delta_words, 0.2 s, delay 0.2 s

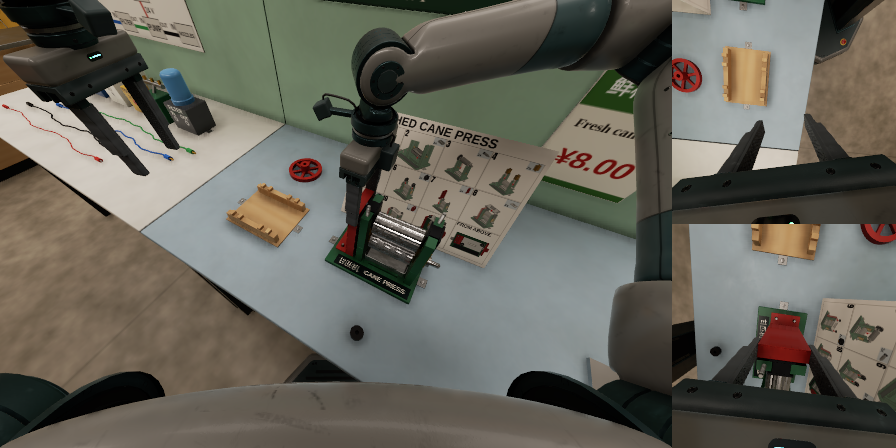R 56 366 328, -1 100 0, 50 0 87, 80. L -331 250 349, 0 100 0, -26 0 -97, 69. Base. Head 0 52. Camera 1379, 0 80 61, 100 0 0

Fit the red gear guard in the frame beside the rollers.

R down 6 tipaway 0 close 10 L right 0 B500500500
